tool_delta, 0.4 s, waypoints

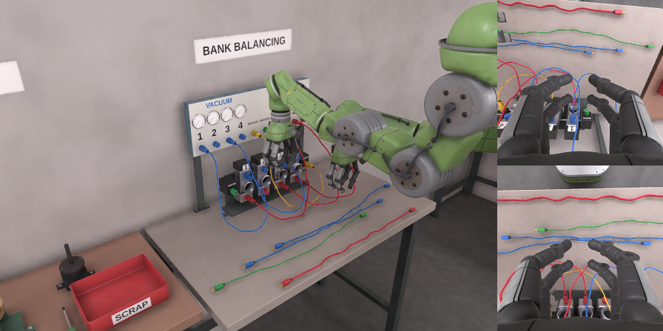R 303 631 1135, 1 100 -1, -80 0 -60, 24, tips 19 -20 147, 18 20 146, -18 20 147, -18 -20 146. L 88 525 1086, 1 100 -2, -78 0 -62, 23, tips 19 20 146, 18 -19 147, -18 -20 147, -18 20 147. Base. Camera 1590, -1 43 90, 100 3 0

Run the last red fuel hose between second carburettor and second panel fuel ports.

R530408534499499552501t500499500i500500499m500500500r500500500 L554545568501499451500t500500500i500500500m500500500r500500500 B500500500
